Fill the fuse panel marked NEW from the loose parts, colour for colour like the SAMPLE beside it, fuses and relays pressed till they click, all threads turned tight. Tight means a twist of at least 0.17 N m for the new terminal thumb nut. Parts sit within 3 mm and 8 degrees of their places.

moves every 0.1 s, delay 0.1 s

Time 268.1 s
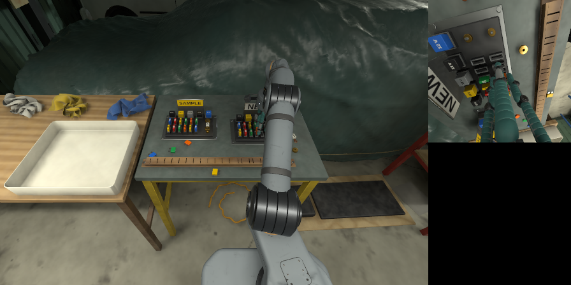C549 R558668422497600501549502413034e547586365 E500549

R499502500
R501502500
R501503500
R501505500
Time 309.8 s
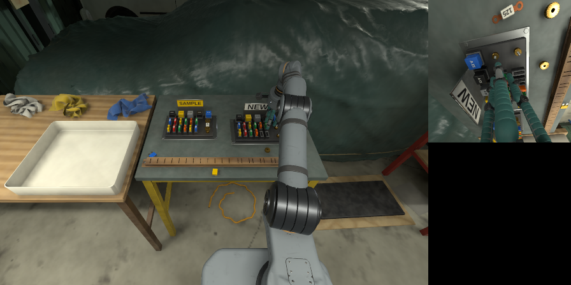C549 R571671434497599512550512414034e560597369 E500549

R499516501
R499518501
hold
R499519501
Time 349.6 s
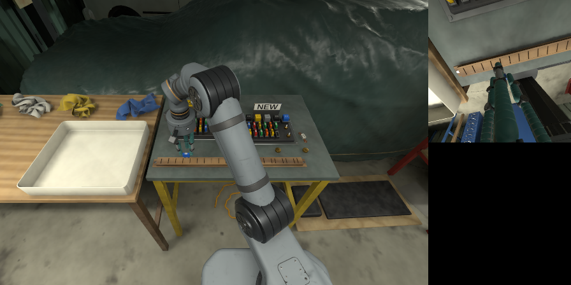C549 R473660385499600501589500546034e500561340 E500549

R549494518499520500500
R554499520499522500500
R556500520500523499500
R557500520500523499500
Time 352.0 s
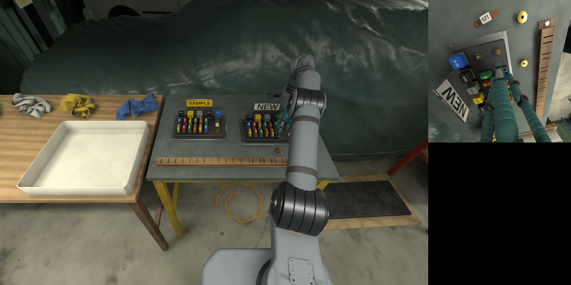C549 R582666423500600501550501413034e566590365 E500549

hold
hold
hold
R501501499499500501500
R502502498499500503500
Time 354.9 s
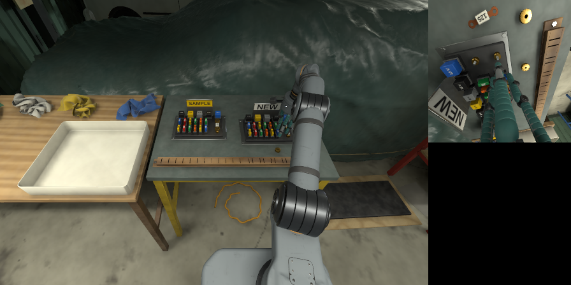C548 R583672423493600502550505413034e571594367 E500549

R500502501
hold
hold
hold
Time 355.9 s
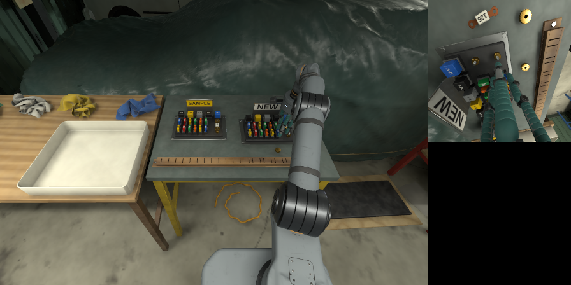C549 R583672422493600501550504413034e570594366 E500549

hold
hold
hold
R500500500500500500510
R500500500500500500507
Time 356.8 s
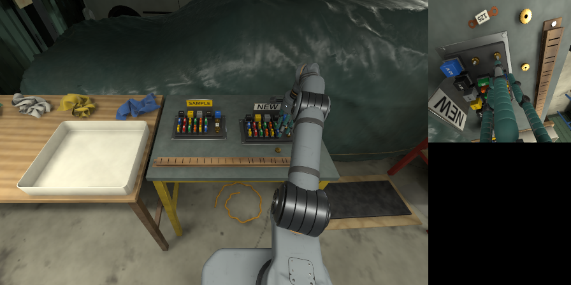C549 R583672421493600501550504413041e570593365 E500549

R501485500
R508484500502502500500
R518489498505505500500
R533494497510510501500
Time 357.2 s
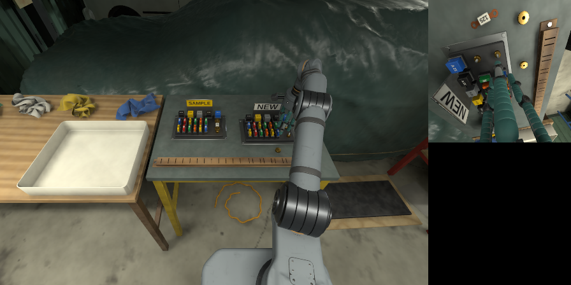C549 R585667422493600502549505413041e571591364 E500549

R546498497515514502489
R553506498517515504500
R551514500517515504500
R539520501513512503500
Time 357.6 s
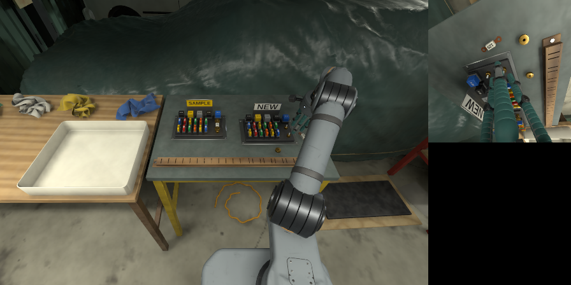C549 R602667421492597522532523408036e579580355 E500549

R523520502508507502500
R511513502
R504505500501501500500
hold
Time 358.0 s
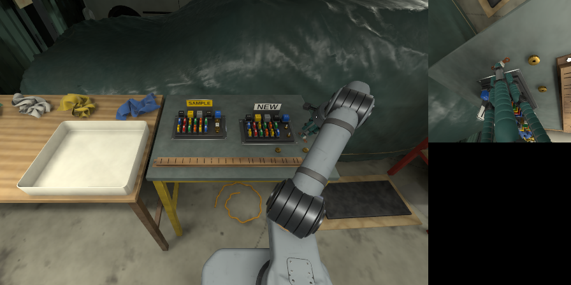C549 R614674421492593535520536409030e587582352 E500549

hold
hold
hold
R500503502
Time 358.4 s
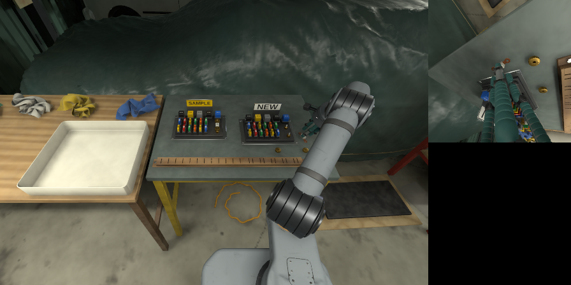C549 R614674421492593536520537409030e587582351 E500549

R500506503501501500500
R500510505
R500512506
R499511506500501500500
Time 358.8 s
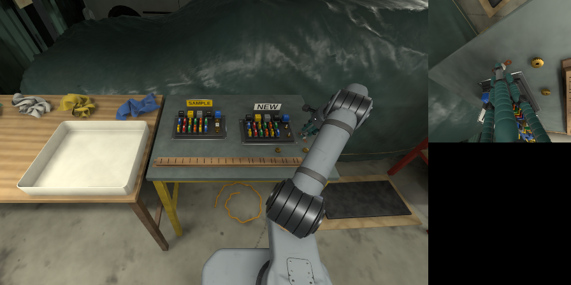C549 R614677422492593536519537409030e587584352 E500549

R500508504
R500505501
R500503500
hold
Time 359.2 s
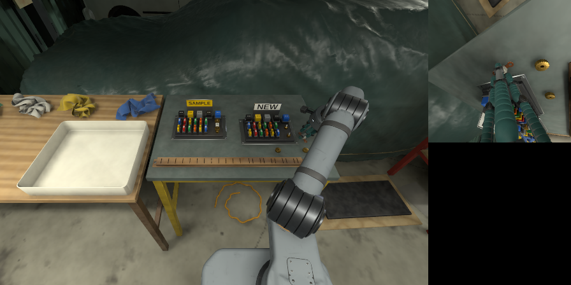C549 R614680423493593536518537409030e587587354 E500549

hold
hold
R500500500500500500484
hold
hold
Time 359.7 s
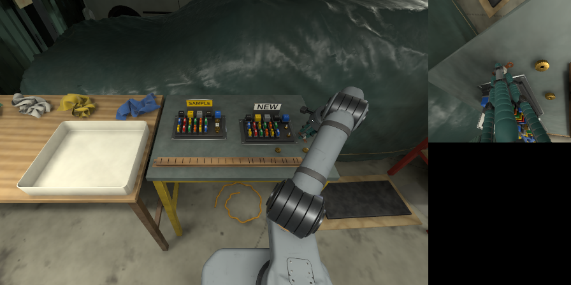C549 R614680423493593536518537409030e587587354 E500549

hold
hold
hold
hold
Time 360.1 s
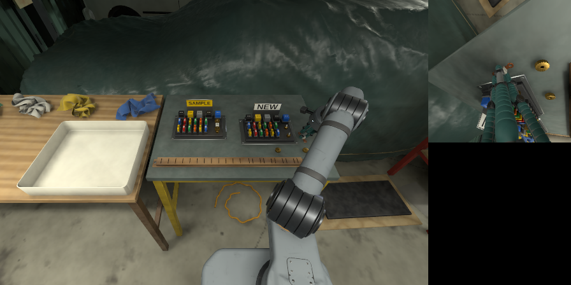C549 R614681423493593536518537409019e587587354 E500549

R501500500500500500505
hold
R500500500
hold
hold
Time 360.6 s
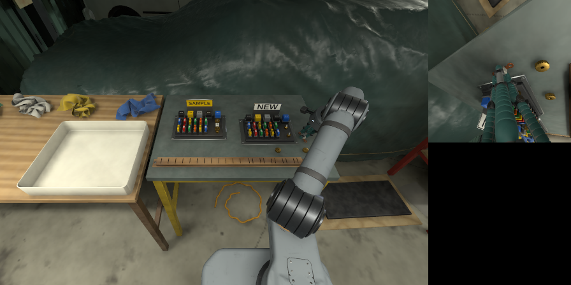C549 R614681423493593536518537409019e587587354 E500549

hold
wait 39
R500492500
R499484500
R496479501500501500500
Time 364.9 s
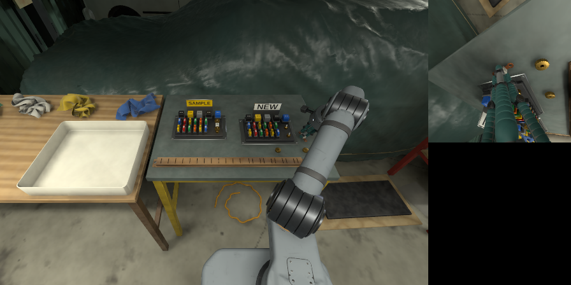C549 R614678423493593537518537409019e587587353 E500549

R490479502500503500500
R478480504500506500500
R468482506500509500500
R462484507499510500500
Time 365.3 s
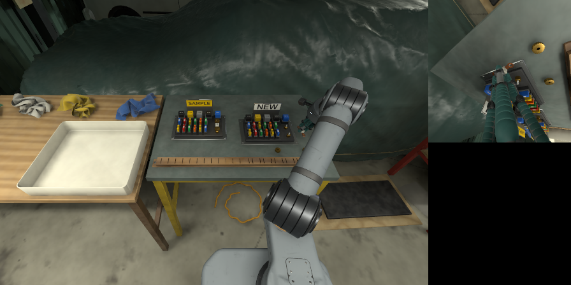C549 R607670425495592538512538408019e582580352 E500549

R464488506499510500500
R475494505499507500500
R485498503500504500500
R494500502500502500500
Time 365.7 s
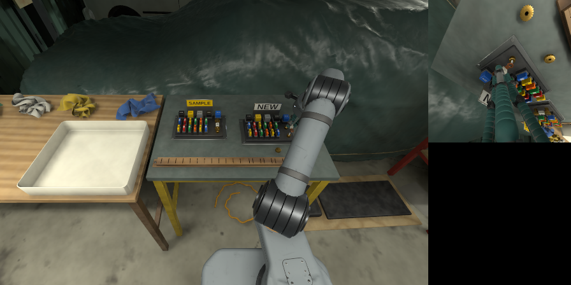C549 R595665427500593537501537407019e569574353 E500549

hold
hold
R500500500
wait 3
R500501500500500499500
R500503499500500496500
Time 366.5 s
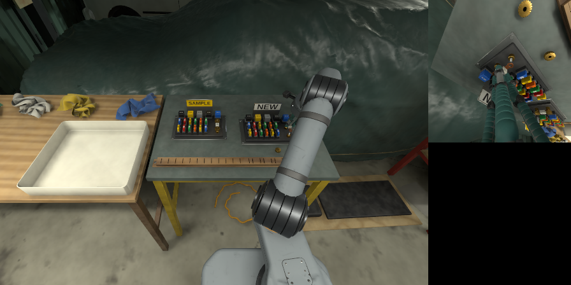C549 R594665428500593537500537407019e567573353 E500549

R499505499500499495500
R499506500
R500506500
R501506500
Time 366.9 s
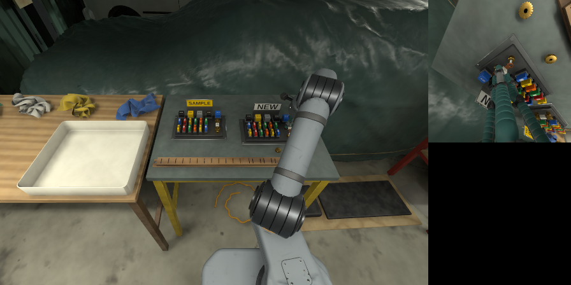C549 R593667428504593537502537407019e565574353 E500549

R500505500
R499504500
R500504500
R500505500
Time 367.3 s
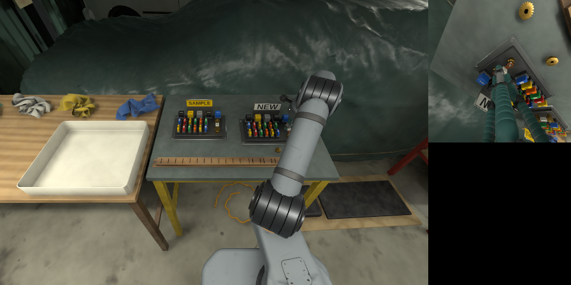C549 R593670428504593537502537407019e565575354 E500549

R500505500
R500505499
R500504499
R500504500
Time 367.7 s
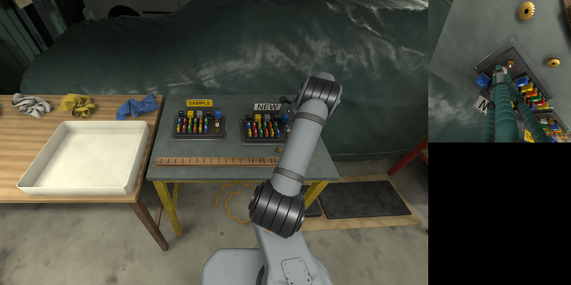C549 R593672427504593537502537407019e565576354 E500549

R500504500
hold
R500501501
hold
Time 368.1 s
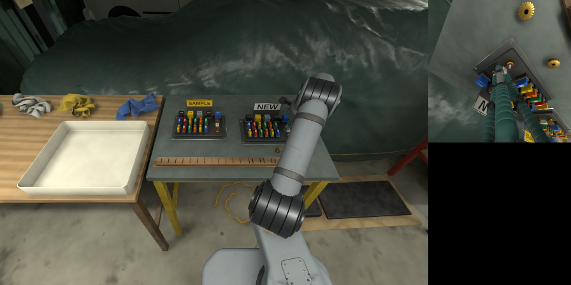C549 R594672428504593538502538407019e566576355 E500549

hold
hold
hold
hold
R500501499500500500510
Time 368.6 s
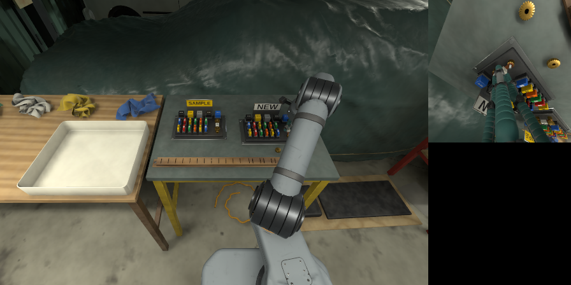C549 R593672428504593538502538407019e565576354 E500549

R500501499500500500509
R500500500
hold
R500498500
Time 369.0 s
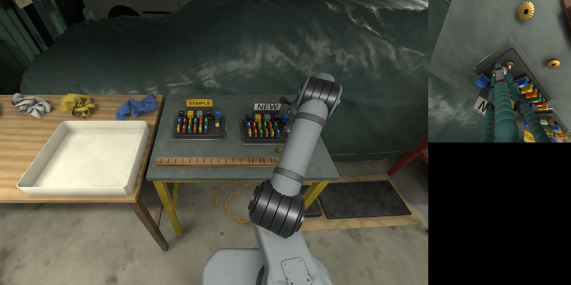C549 R593672427504593538502537407028e565576354 E500549

R500489500
R500479500
R500476500
R500480500
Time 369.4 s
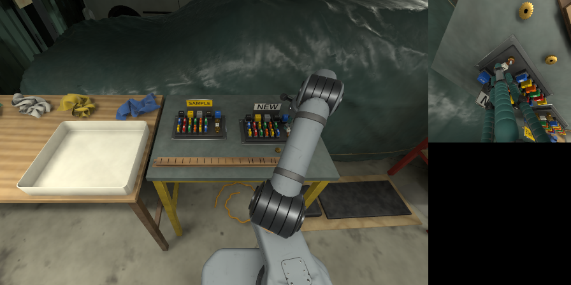C549 R593666427504592538502538407028e565573353 E500549

R500489501
hold
hold
R500500500
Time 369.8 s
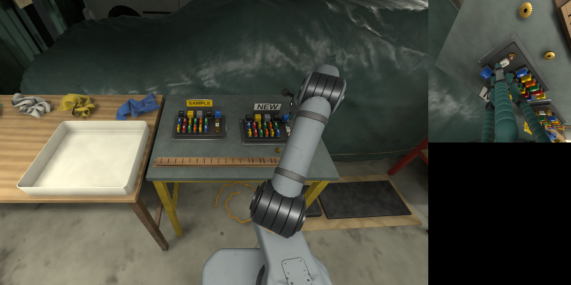C549 R593662427504593538502537407028e564571352 E500549

hold
B500493500
B500481500
B500466500
B500454500
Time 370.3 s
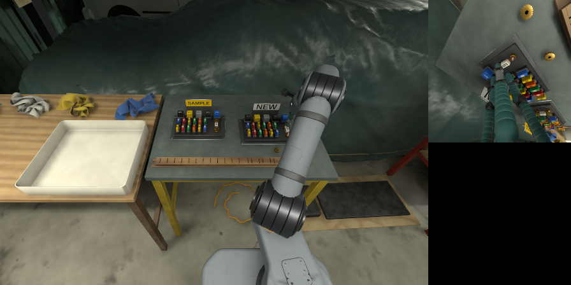C549 R594662428505593538503538407028e566571352 E500549

B500445500
B500440500
B500439500
B500442500
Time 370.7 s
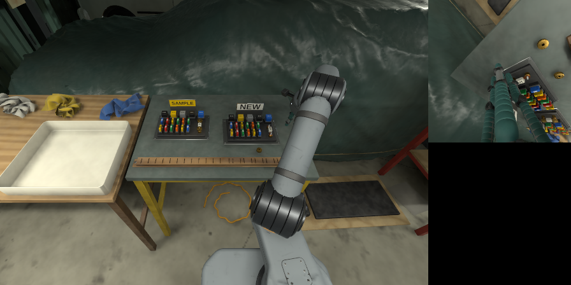C549 R593662427504593538502538407028e564571352 E500549

B500451500
B500462500
B500475500
B500489500
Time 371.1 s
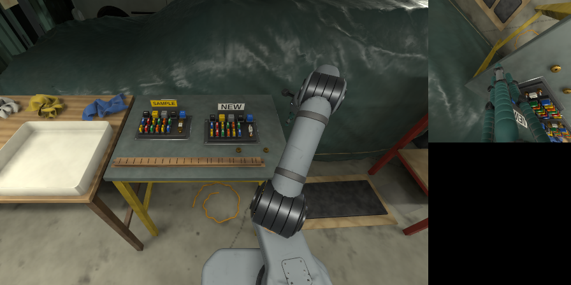C549 R593662427504593538502538407028e564571352 E500549

hold
hold
hold
hold
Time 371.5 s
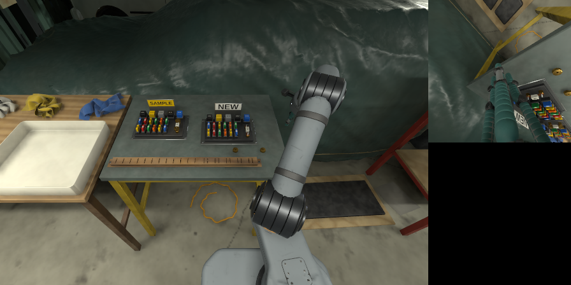C549 R593662428504593538502538407028e565571352 E500549

hold
hold
hold
hold
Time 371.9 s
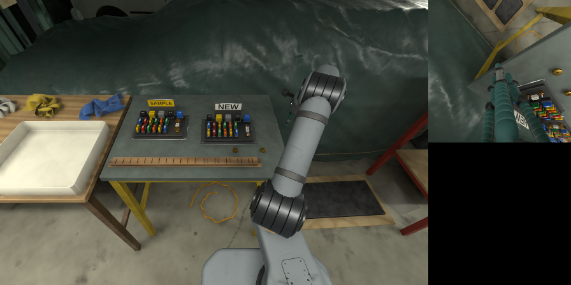C549 R593662427504593538502538407028e564571352 E500549

hold
R495501498499496498507
R487501495498490496500
R474502490495479493500
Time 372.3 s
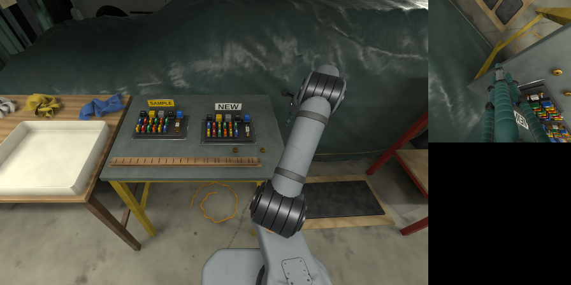C549 R593662427504593537505537407028e564571352 E500549

R463504485492469490500
R455506481491461488500
R452506480491458489500
R451505480490457490500
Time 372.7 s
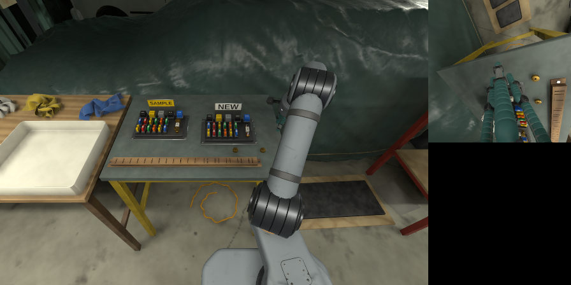C549 R578664422503595530547525415035e556567351 E500549

R451506480490457491500
R450506480490456492500
R450506479490456494500
R451505480490456496500
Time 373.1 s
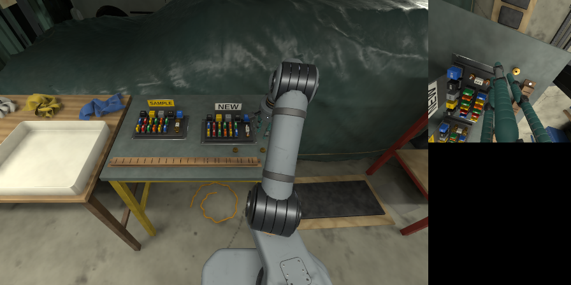C549 R557667413502598518592505460035e544563351 E500549

R452507480491456497500
R454510481492458498500
R459512483492463499500
R471512488494474500500
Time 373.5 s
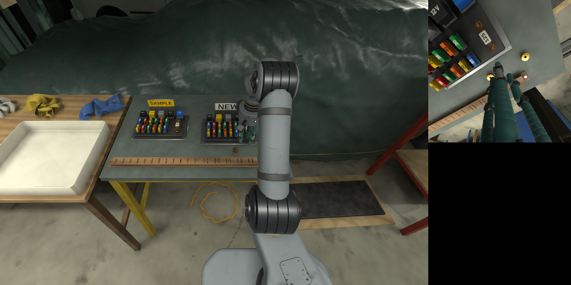C549 R536670405501600506597498524035e534563352 E500549

R483510493497484501500
R492506497498493501500
hold
R500500500
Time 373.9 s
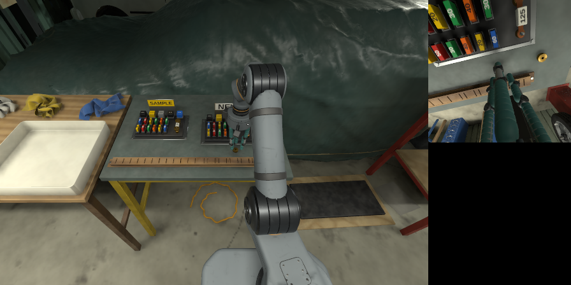C549 R527674401500600500587500550035e529566354 E500549

hold
hold
hold
R500504501
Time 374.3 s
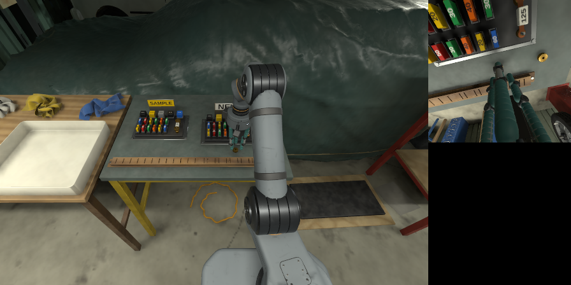C549 R527674401500600499587500550035e529566354 E500549

R500508501501500500500
R499513501
R499515501
R500512501
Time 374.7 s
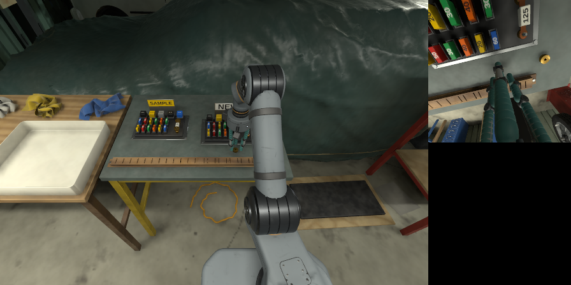C549 R527677402500600500587500549035e529567355 E500549

R500508500
R500505500
R500503500
R500502500
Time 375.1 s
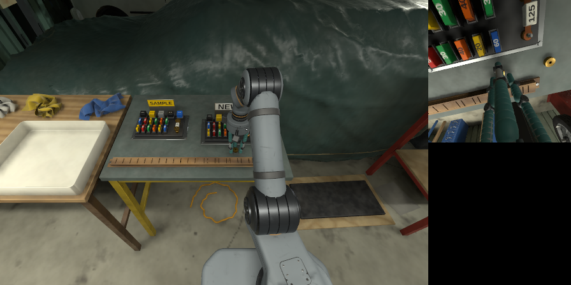C549 R527681402500600500587500550035e529570357 E500549

hold
hold
R500500500500500500485
hold
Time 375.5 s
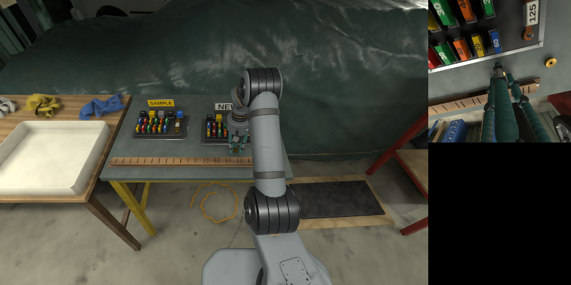C549 R527682402500600500587500549035e529570357 E500549

hold
hold
hold
hold
